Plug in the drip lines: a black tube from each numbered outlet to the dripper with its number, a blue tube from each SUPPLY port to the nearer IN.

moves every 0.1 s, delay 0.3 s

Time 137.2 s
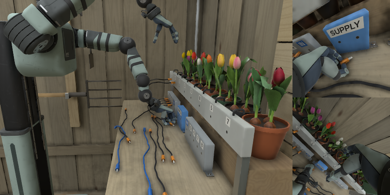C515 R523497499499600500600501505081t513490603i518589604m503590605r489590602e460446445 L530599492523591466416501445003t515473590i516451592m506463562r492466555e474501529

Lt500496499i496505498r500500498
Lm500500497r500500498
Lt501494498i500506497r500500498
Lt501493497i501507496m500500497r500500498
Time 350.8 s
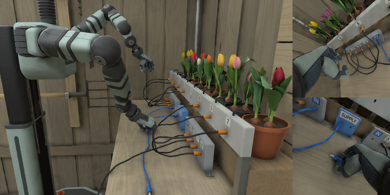C515 R502600475505591541599500489002t515528590i516547591m505536555r492534551e469504410 L501540548500600500412499453013t514478591i514443591m505464563r492466555e444454577

R478477513500497500500t503516492i503485491m500501498r500501498
R473474521500496500500t502512494i502488493r500501498
R472475530500496500500
R475480537500496500500
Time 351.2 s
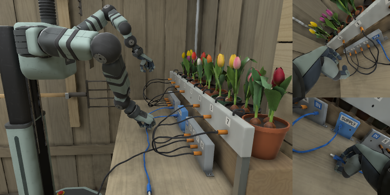C515 R500596477504591540600500490001t514528590i516547591m505537553r492535548e469501409 L501540548500600500412499453013t514478591i514443591m505464563r492466555e444454577

R479484542500496500500
R480486545500496500500e508506542
R480487545500496500500
R480487544499496500500
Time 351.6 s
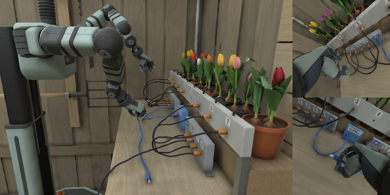C515 R488585491502591541600500497002t515528590i517547592m505538552r492536546e473498420 L501540548500600500412499453013t514478591i514443591m505464563r492466555e444454577

R480487542499496500500
R481488540500497500500
R485490533500497499500
R489492523e497503523
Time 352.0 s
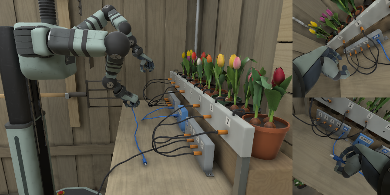C515 R481580508499591541600500502002t515528590i517547592m505538552r492536546e474500435 L501540548500600500412499453013t514478591i514443591m505464563r492466555e444454577

R493495512500499500500e498503511
R497497504
R499498501
R499499500
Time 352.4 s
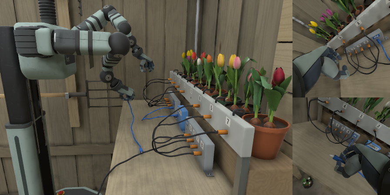C515 R474576523498591540600499506002t515528590i517547592m505538552r492536546e473500451 L501540548500600499412499453013t514478591i514443591m505464563r492466555e444454577

hold
hold
hold
hold
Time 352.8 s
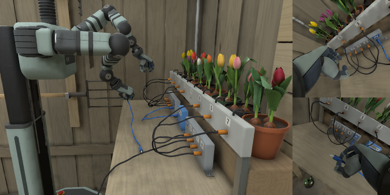C515 R474575524498591541600500506002t515528590i517547592m505538552r492536546e473500452 L501540548500600500412499453013t514478591i514443591m505464563r492466555e444454577

Rt503513494m500500501r500500501
R499499498
hold
hold
hold
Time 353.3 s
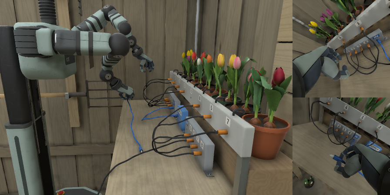C515 R474575524498591541600500506002t515528590i517547592m505538552r492536546e473500452 L501540548500600499412499453013t514478591i514443591m505464563r492466555e444454577

R500493495500503502500
R501486492500507504500e500483503
R502479489499511506500e498470507
R502475486499513508500e496461506
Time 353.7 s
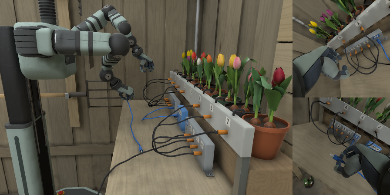C515 R474575524498591541600500506002t515528590i517547592m505538553r492536547e473500452 L501540548500600499412499453013t514478591i514443591m505464563r492466555e444454577

R504475484500515509500t503514493i502486491e496462498
R505478481500515510500t503513494i502487492e496467492
R507481479501516510500e497472487
R508487476502516509500i503488492e497477483
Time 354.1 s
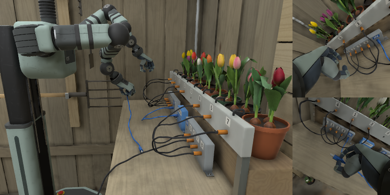C515 R475567520496591541599508492002t515528590i517547592m505538553r492536547e472488454 L501540548500600499412499453013t514478591i514443591m505464563r492466555e444453577

R510493473502515509500t501513494e497479479
R511497472503515509500e499486475
R512500471503515509500
R513503469504515509500
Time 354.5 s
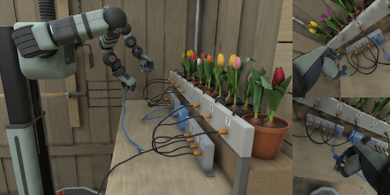C515 R478560511493590543592522469002t517528590i515547592m505538553r492536547e470476449 L501540548500600499412499453013t514478591i514443591m505464563r492466555e444454577

R514504469505515508500
R514505471505515507500
R514507474505515507500
R515509476506516507500
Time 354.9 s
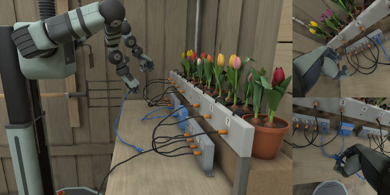C515 R484560500491587549579536451002t517528590i515547592m505538553r492536547e471473436 L501540548500600499412499453013t514478591i514443591m505464563r492466555e444454577

R517511480507516507500
R518513482507515506500
R519515485508515505500
R519518488508516505500
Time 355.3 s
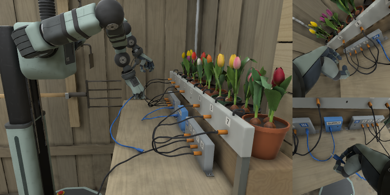C515 R491563488495581558562548438002t517528590i515547592m505538553r492536547e471476423 L501540548500600499411499453013t514478591i514443591m505464563r492466555e444454577

R521520490508516504500e500524487
R523522492509515504500t500512495
R524523493509515503500t500514494i503486491
R524522494509515502500t500512495i503487492
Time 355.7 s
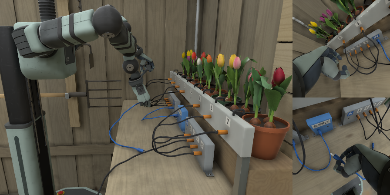C515 R499569482503574567542560432002t517528590i515547592m505538553r492536547e470484415 L501540548500600500412499453013t514478591i514443591m505464563r492466555e444454577

R523520496509516502500t501515493i503485490
R521518498509516502500
R519517499509515501500t501515492
R518515500509514500500t501514493r500501499
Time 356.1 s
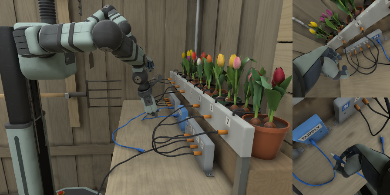C515 R510579479515565574523570433002t516528590i515547592m505538553r492536547e470494412 L501540548500600500412499453013t514478591i514443591m505464563r492466555e444454577

R515511500507511499500t501512494i502487491
R510507500504507499500
R505503501502503500500
R501501501501501500500
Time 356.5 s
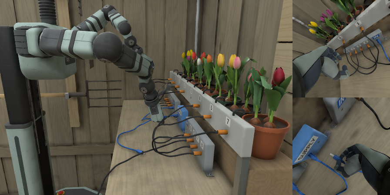C515 R520587479531556577507579439002t516528590i516547592m505538553r492536547e470502412 L501540548500600500412499453013t514478591i514443591m505464563r492466555e444454577

hold
hold
hold
hold
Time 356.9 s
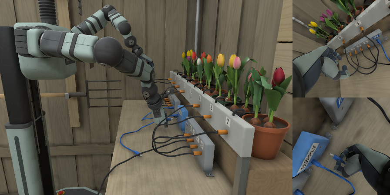C515 R523589479536553577503582442002t516528590i516547592m505538553r492537546e470505413 L501540548500600500412499453013t514478591i514443591m505464563r492466555e444454577

hold
R499499501
hold
hold
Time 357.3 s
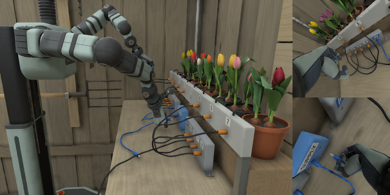C515 R523589479537553577503582442002t516528590i516547592m505538553r492537546e470505413 L501540548500600500412499453013t514478591i514443591m505464563r492466555e444454577

hold
R507498500500500502500
R516498500500500504500
R517498501500500504500
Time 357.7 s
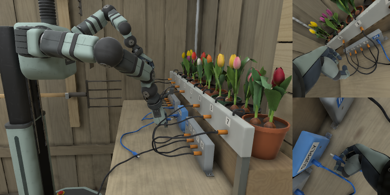C515 R523589479537553577503582442002t516528590i516547592m505538553r492537546e470505413 L501540548500600500412499453013t514478591i514443591m505464563r492466555e444454577

R513499501
R509499500
R507499499
R506498500
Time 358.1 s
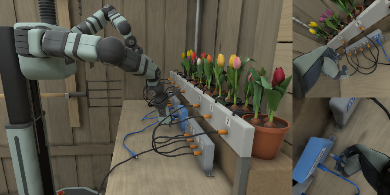C515 R529589480534554577499582442002t516528590i516547592m505538553r492537546e472504417 L501540548500600500412499453013t514478591i514443591m505464563r492466555e444454577

R506498500
R507498500
R507498500t502515493i502485489r500499501
R506498500t503517491i503482487
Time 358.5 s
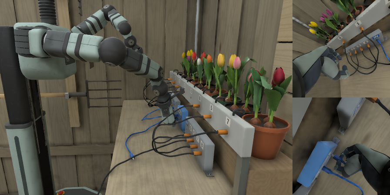C515 R532588480534554577499582442002t516528590i516547592m505538553r492537546e472505420 L501540548500600500411499453013t514478591i514443591m505464563r492466555e444454577

Rt504520489i504481485
Rt505522487i505479483
Rt505524484i506477480
R503498500t505525483i506477479
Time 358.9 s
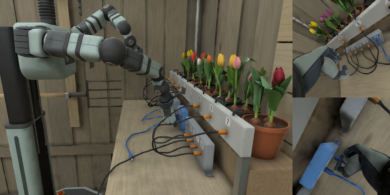C515 R534589480534555577499582442002t514528590i516547592m505538553r492536547e473505422 L501540548500600500412500453013t514478591i514443591m505464563r492466555e444454577

R501498500
R499499500t504519489i505481486
R499499500t501507497i501492496
R499499500t499500500i500499500
Rt500499500i500501500
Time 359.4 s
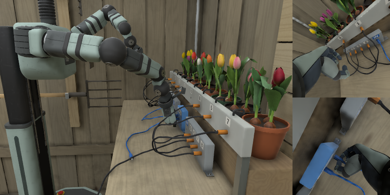C515 R534589480534554577499582442001t515529590i516547591m505538553r492536547e473505422 L501540548500600500412499453013t514478591i514443591m505464563r492466555e444454577

R498499500
R494498500t500500499i500500499
R491498499t500497499i500502499
R489498499t499494501i499506499m500499503r500499502
R489499498t499494501i499507500m500499506r500498505
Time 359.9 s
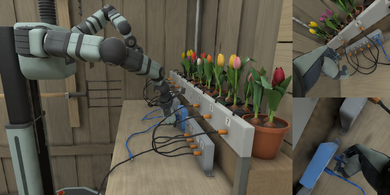C515 R534589480534554577500582442004t514527590i515549592m505538553r492536547e472505421 L501540548500600500411499453013t514478591i514443591m505464563r492466555e444454577

R493499499t500498501i499504500m500498506r500498505
Rt501502500i500501500m500499506r500499505
Rm500500504r500500504
hold
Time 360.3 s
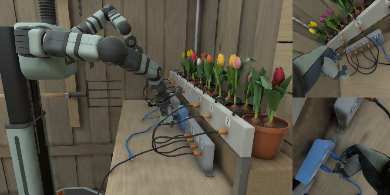C515 R530588480534554577500582442012t514521590i515555591m505537556r492535549e472504418 L501540548500600500412499453013t514478591i514443591m505464563r492466555e444454577

Rt500501500i500499500
R498500500t500504500i501495500m500500501
hold
Ri500495500
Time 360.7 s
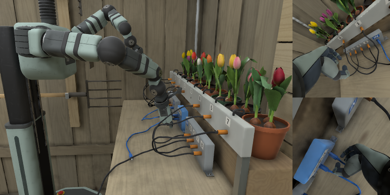C515 R530588480534554577500582442010t515523590i515556591m505536562r492534555e472504418 L501540548500600499412499453013t514478591i514443591m505464563r492466555e444454577

R498499500t500502500i500495500
Rt500502500i500495500
R500499500t500502500i501495500
Rt500503500i501495500
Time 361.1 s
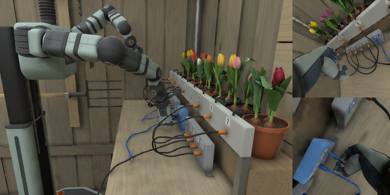C515 R529588480534554577499582442004t515527590i515550592m505536562r492534555e472504418 L501540548500600500412499453013t514478591i514443591m505464563r492466555e444454577

R501499500t500504500i501497500
R502499500t500504500i500501500
R504499500t500505499
R506498500t501505499
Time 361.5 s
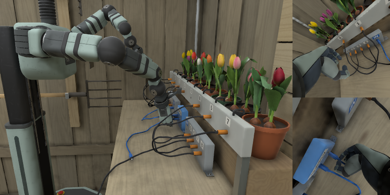C515 R529588480534554577499582442000t515529591i516545592m505536562r492534555e472504418 L501540548500600500412499453013t514478591i514443591m505464563r492466555e444454577

R508498500t501500499i500498499
R508498500t502507496i501491495m500500499r500500499
R509497500t503514491i503484490m500500497r500500497
R511496500t504519488i504481487
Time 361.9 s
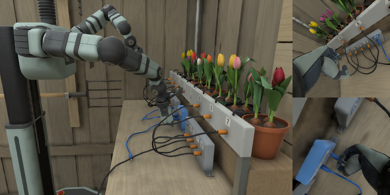C515 R531588480534554577499582442000t513532591i516548593m505536562r492534555e472504419 L501540548500600500412499453013t514478591i514443591m505464563r492466555e444454577

R513495500500501499500m500500497r500500498
R514494500m500500497r500500498
R513495499r500500498
R514494499m500500497r500500498
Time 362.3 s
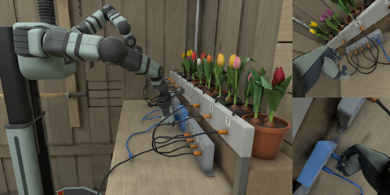C515 R532588480533555577499582442000t513533590i515547592m505537560r492534553e472504422 L500540548500600500412500453013t514478591i514443591m505464563r492466555e444454577

hold
Rm500500497r500501498
hold
R513495499t505517489i504482488r500500498
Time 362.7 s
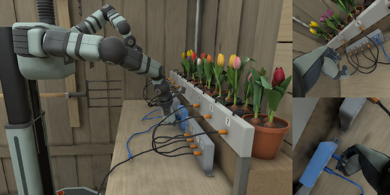C515 R533588480533556576498581442000t513533590i515547592m506537556r492534550e473505423 L500540548500600500412500453013t514478591i514443591m505464563r492466555e444454577

R511495499t504511493i503488492m500500501r500499501
R508496499t502499500i500500498m500500505r500499504
R505497499t502490501i499509500m500499506r500499507
R502498499t502488502i499510501
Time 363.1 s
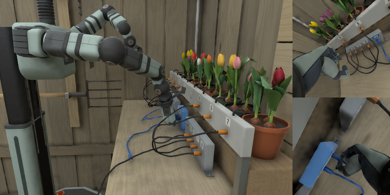C515 R533588480533555576498581442000t513533590i515547592m506537554r492535548e473505424 L500540548500600500412500453013t514478591i514443591m505464563r492466555e444454577

R498498499t502489502i499508501m500501504
R491498498t501496500i500503500
R487494493t500500499
R485491488500499500500i500499500
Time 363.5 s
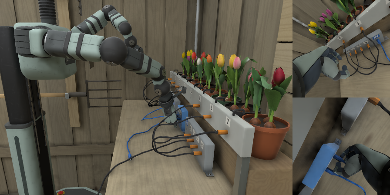C515 R534588480535554576499582442010t514523591i514556592m506536560r492533555e473504422 L502540548499600500412499453013t514478591i514443591m505464563r492466555e444454577

R485491487499497501500e496495484
R485492489497494501500e497495488
R482494492494489502500
R478494493492485502500
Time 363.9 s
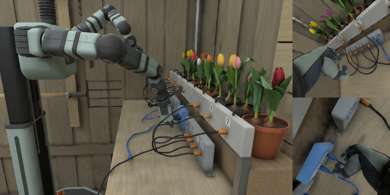C515 R529586477534555577499581442013t514521591i514557592m506537562r492533555e472502417 L501540548500600500411500453013t514478591i514443591m505464563r492466555e444454577

R479492493491484502500
R482490492491484502500
R486485490491483501500
R489482488490483501500
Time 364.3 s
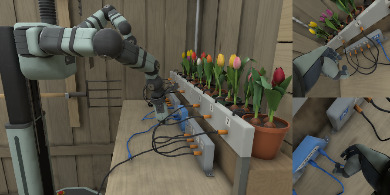C515 R521583473519562576508576436013t514522590i514557592m506537562r492533555e470498412 L501540548500600500412499453013t514478591i514443591m505464563r492466555e444454577

R493478486490483500500
R496476486491483500500
R497475486491484499500
R497475486491484498500
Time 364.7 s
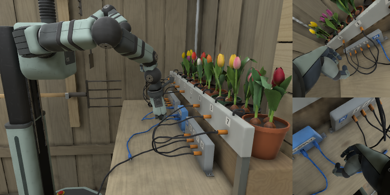C515 R515577468499573569524567429013t514522590i514557592m506537562r492533555e470490412 L501540548500600500412499453013t514478591i514443591m505464563r492466555e444454577

R498475486491483498500
R498475486491483497500
R497476486491484497500
R497476485491484496500
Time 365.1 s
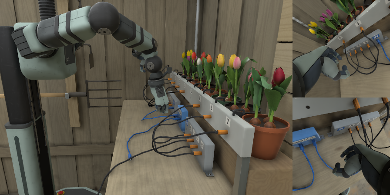C515 R514567462485581557542557430013t514522590i514557592m506537562r492533555e469480412 L501540548500600500412499453013t514478591i514443591m505464563r492466555e444454577

R497478484491483495500e493486495
R497480483492483495500
R496482482493484495500
R496484480493484494500
